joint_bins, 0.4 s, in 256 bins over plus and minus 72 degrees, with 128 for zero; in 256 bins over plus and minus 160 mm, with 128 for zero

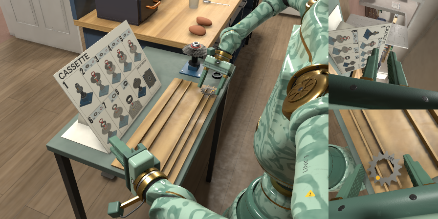R joints 78 72 -108 120 -98 35 -48, 370 -219 34, 15 58 -80, 97 -26 0, 70. L joints 43 99 -77 125 -89 -41 93, 439 354 229, 88 -47 -1, 0 -1 100, 17. Torso joints 367. Base. Camera 152 741 734, 30 -70 -64, -92 -40 1

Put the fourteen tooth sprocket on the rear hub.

128 128 128 128 128 128 128 129 128 128 128 128 128 128 128 40 128 128 128 128
